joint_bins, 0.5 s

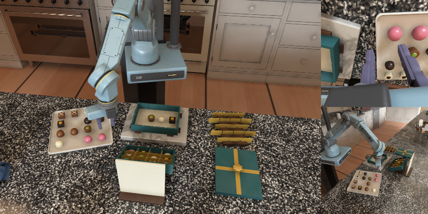R joints 12 46 -10 79 -9 65 -56, 638 -181 75, 0 0 -100, 26 -97 0, 36. Torso joints 578. Base. Camera 1369 -103 761, -75 11 -65, 14 99 0

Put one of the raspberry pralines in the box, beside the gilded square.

131 141 121 120 137 124 151 127 128 128 128 128
